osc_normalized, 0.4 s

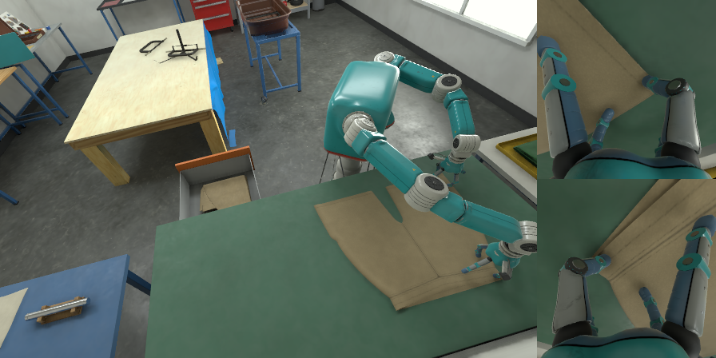R 576 -497 241, 0 0 -100, -62 79 0, 60, tips 0 -37 123, 95 0 110, 0 36 123, -94 0 111. L 434 -121 238, 0 0 -100, -61 79 0, 59, tips 0 36 123, 95 0 110, 0 -36 123, -94 0 111. Base. Camera 115 -1076 1190, -36 55 -76, 90 42 -12

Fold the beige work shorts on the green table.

[0.000, 0.002, -0.038, 0.000, 0.000, 0.000, 0.06, 0.000, 0.000, 0.000, 0.000, 0.000, 0.000, 0.000, 0.000, 0.000, 0.000, 0.000, 0.000, 0.001, 0.004, -0.020, 0.000, 0.000, 0.000, 0.05, 0.000, 0.000, 0.000, 0.000, 0.000, 0.000, 0.000, 0.000, 0.000, 0.000, 0.000, 0.000, 0.000, 0.000, 0.000]
